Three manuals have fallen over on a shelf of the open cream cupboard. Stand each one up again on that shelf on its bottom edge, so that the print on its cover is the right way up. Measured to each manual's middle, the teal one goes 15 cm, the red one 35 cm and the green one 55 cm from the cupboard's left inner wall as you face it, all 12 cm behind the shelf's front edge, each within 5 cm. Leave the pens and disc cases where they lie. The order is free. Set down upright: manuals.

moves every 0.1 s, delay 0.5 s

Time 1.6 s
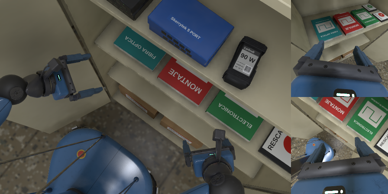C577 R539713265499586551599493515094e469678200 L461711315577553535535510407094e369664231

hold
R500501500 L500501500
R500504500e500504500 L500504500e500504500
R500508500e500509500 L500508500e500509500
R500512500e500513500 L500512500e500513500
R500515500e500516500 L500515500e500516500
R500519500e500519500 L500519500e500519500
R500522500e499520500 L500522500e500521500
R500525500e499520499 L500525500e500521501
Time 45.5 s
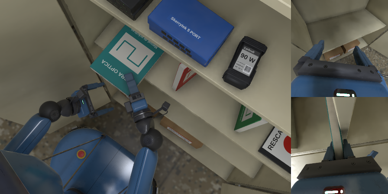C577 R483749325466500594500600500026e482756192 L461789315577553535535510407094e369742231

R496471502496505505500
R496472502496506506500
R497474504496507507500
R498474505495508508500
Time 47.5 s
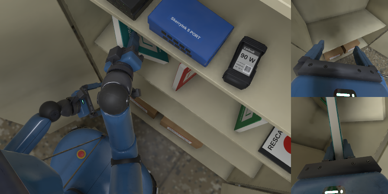C577 R488703340516546587418556486026e483748251 L461789315577553535535510407094e369742231

R507501502506517517500
R508503503505515514500
R507504504504512511500
R505504504504508507500
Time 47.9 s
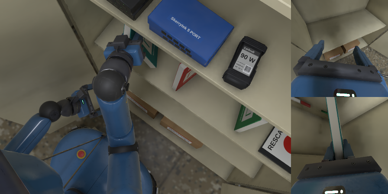C577 R492699343526552582405530511026e481742260 L461789315577553535535510407094e369742231

R504503503
R502501501501501500500
hold
R499498499501500500500
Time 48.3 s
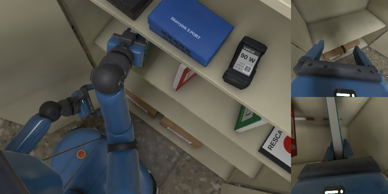C577 R495701345533554578407506535026e480740262 L461789315577553535535510407094e369742231

hold
hold
R500501500
R500503500
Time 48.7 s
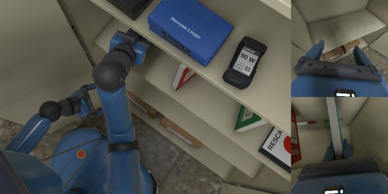C577 R497703346534554577409500541026e481741262 L461789315577553535535510407094e369742231

R500503499
R500503499
R499503499
R499503499
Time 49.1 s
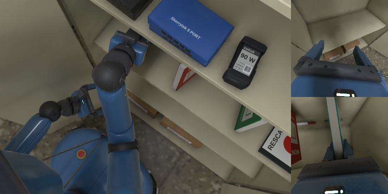C577 R496703346534554577409500540026e481741262 L461789315577553535535510407094e369742231

R500503499
R500503499
R500498499
R500499500
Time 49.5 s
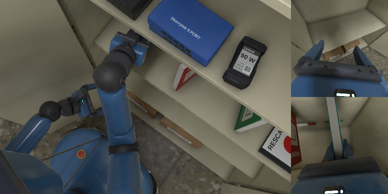C577 R497705346534554577409500540026e481742260 L461789315577553535535510407094e369742231

hold
hold
hold
hold
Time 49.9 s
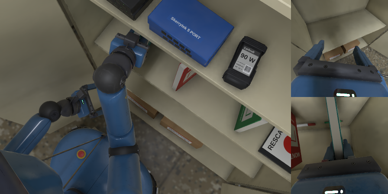C577 R496706346534553578409500540026e481743259 L461789315577553535535510407094e369742231

R500500500499500500528
hold
R499500499
hold
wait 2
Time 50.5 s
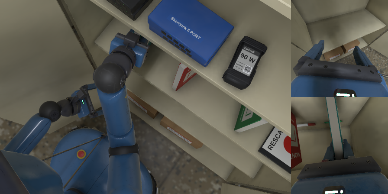C577 R496706346534553577409500540026e481743259 L461789315577553535535510407094e369742231

hold
hold
R498501494
R495503488
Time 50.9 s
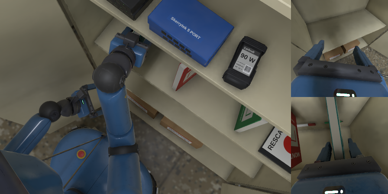C577 R496706346534554577409500540054e481743259 L461789315577553535535510407094e369742231

R491507479
R488512471
R485515466
R485517466
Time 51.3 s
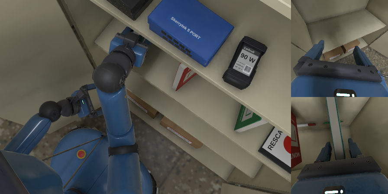C577 R496706346534554577409500540054e481743259 L461789315577553535535510407094e369742231

R489515473
R493511482
R496506492
hold
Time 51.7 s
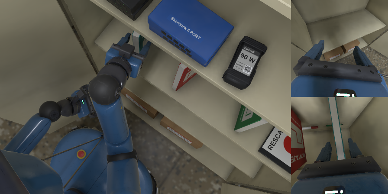C577 R492709337534554577409500540054e479747252 L461789315577553535535510407094e369742231

hold
hold
hold
hold
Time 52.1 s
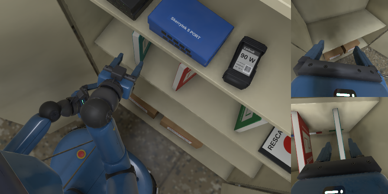C577 R487715325534554577409500540054e478752240 L461789315577553535535510407094e369742231

hold
hold
hold
hold
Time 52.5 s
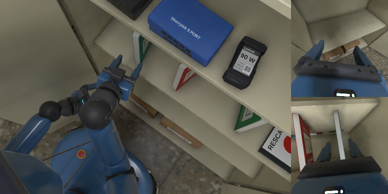C577 R487716325534554577409500540054e478752239 L461789315577553535535510407094e369742231

hold
hold
hold
hold
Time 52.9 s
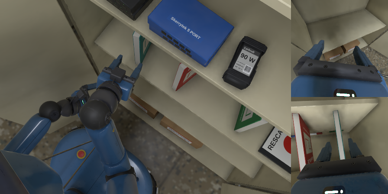C577 R487716325534554577409500540054e478752239 L461789315577553535535510407094e369742231

hold
hold
hold
hold
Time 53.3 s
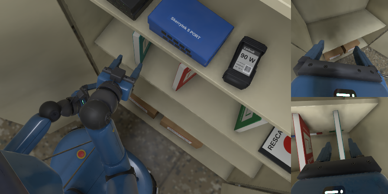C577 R487716325534554577409500540054e478752239 L461789315577553535535510407094e369742231

hold
hold
hold
hold
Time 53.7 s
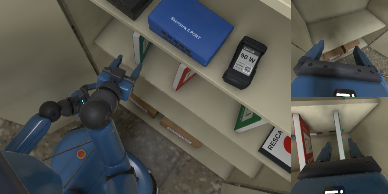C577 R487716325534554577409500540054e478752239 L461789315577553535535510407094e369742231

done
